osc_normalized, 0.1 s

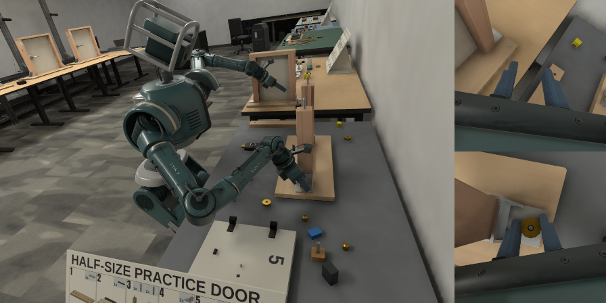R 522 -103 787, 45 22 -86, 44 -90 -1, 28. L 374 553 934, 70 31 -65, 41 -91 1, 38. Base. Camera 568 -900 1378, -32 82 -48, 95 29 -14

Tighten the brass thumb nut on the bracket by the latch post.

[0.000, 0.000, 0.000, 0.000, 0.000, 0.000, 0.63, 0.000, 0.000, 0.000, 0.000, 0.000, 0.000, 0.32, 0.000, 0.000, 0.000]
